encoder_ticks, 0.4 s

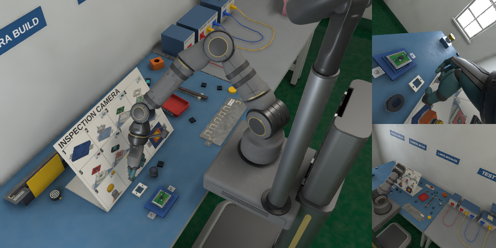R joints 15 43 47 110 13 31 -89, 379 263 88, -2 0 -100, -17 99 0, 28, tips 13 11 91, 13 67 91, 5 36 62. Torso joints 576. Base. Camera -107 758 1092, 34 -57 -75, -86 -52 0
2224,2542,2584,3295,2191,2402,1034,28,13,11,91,13,67,91,5,36,62,576,0,0,2048

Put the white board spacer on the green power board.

2226,2530,2573,3340,2225,2296,1081,28,12,11,91,13,67,92,5,36,62,576,0,0,2048
